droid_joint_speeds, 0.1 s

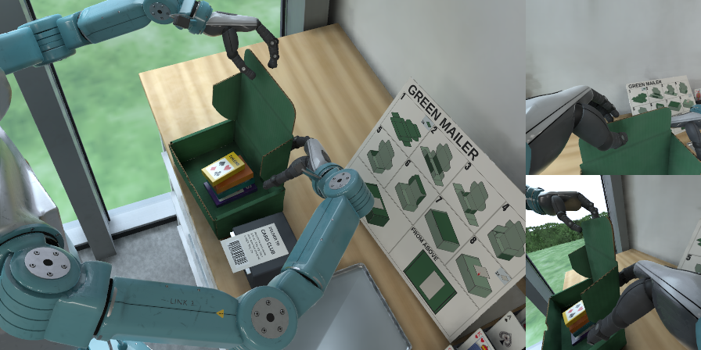R joints 65 37 -58 68 117 -58 -4, 560 -119 974, -40 68 -61, 86 50 0, 96, tips 16 -10 124, 22 103 125, 4 103 126. L joints 70 25 -48 88 61 -53 48, 618 12 1103, 3 -68 -73, -96 17 -21, 31, tips 15 -24 124, 21 -71 125, 4 -70 125. Torso joints 316. Base. Camera 70 -698 1908, 38 49 -79, 79 -62 -1

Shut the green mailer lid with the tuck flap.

[0.01, 0.01, 0.00, 0.03, -0.01, 0.01, 0.02, 0.00, 0.000, 0.000, 0.000, 0.000, 0.000, 0.000, 0.000, 0.000, 0.000, 0.00, 0.01, 0.00, 0.01, 0.00, 0.00, 0.00, 0.75, -0.002, -0.037, -0.016, 0.000, 0.013, -0.008, 0.000, -0.011, -0.009, 0.000, 0.000, 0.000, 0.00]
